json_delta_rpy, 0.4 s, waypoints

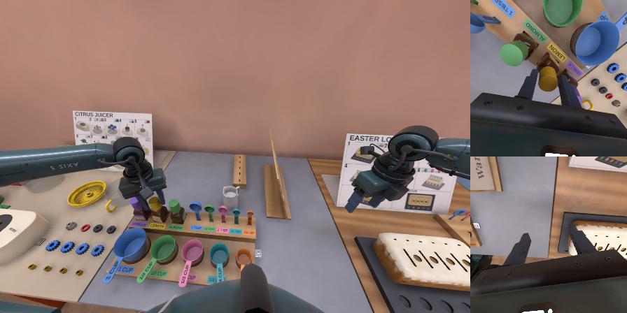R 417 -328 185, -1 0 -100, 30 -95 0, 71. L 404 303 130, -1 1 -100, -48 88 1, 40. Base. Head 5 38. Camera 115 8 568, 79 7 -61, 9 -100 0

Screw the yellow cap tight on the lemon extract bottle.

{"right": {"position": {"x": 0.0, "y": -0.1, "z": -0.1}}, "left": {"position": {"x": 0.5, "y": -0.4, "z": 0.2}, "rotation": {"roll": 0.0, "pitch": -0.5, "yaw": 43.8}}}
